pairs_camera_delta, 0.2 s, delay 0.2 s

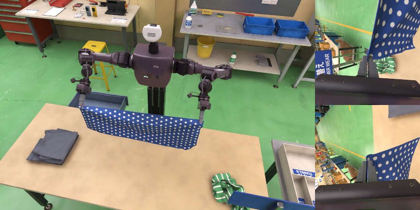R -485 -6 1352, -15 99 -6, 11 8 99, 2. L 257 97 1264, -14 99 -6, 5 7 100, 2. Base. Camera 2217, 1 -70 -72

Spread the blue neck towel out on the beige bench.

R: position x=-28 y=+51 z=-26 rotation rx=+1.1 ry=+0.5 rz=+0.1 grip=+2 | L: position x=-22 y=+57 z=-33 rotation rx=+1.1 ry=+0.0 rz=+0.1 grip=-2 | base forward=+0 left=+0 turn_left=+0.0
